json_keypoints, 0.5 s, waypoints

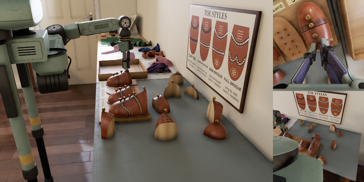R 603 357 926, 0 0 -100, 50 87 0, 9. Base. Camera 309 -907 1312, 25 89 -39, 96 -28 -1
{"arm": {"points": [603.4, 357.4, 1046.5, 595.7, 345.0, 926.5, 610.2, 370.0, 926.4]}, "base": [0.0, 0.0, 0.000]}

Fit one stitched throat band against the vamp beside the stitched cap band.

{"arm": {"points": [603.3, 357.5, 1040.7, 597.9, 348.8, 920.7, 608.0, 366.3, 920.7]}, "base": [0.0, -0.2, 0.000]}
